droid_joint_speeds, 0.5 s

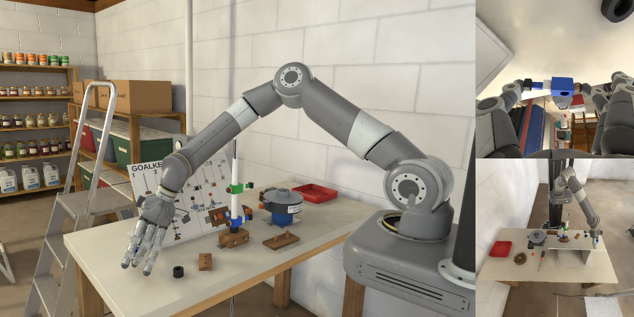R joints 6 53 33 89 -26 27 -122, 723 275 61, 27 37 -89, -79 61 2, 107, tips 0 -68 176, 30 109 169, 0 62 178, -30 108 169. Torso joints 711. Base. Camera -67 818 546, 60 -77 -22, -78 -62 2

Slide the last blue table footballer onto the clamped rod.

[0.08, -0.59, -0.09, 0.35, 0.23, 0.05, 0.32, 0.39, 0.000, -0.015, 0.002, 0.000, -0.013, 0.008, 0.000, 0.021, 0.004, 0.000, -0.020, 0.010, 0.002, 0.000, 0.000, 0.000]
